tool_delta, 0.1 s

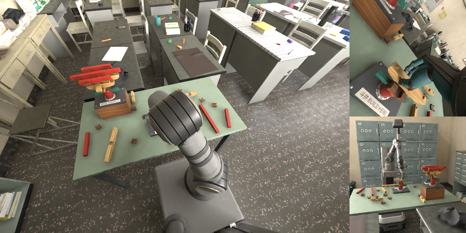R -109 611 461, 7 100 4, -35 -1 94, 15, tips 14 25 105, 18 53 105, 3 52 106. Base. Head -17 55. Camera 766, 0 82 58, 100 0 0

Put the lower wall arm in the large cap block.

R500499508500500500486t501517495i500493498m500494497 B500500500
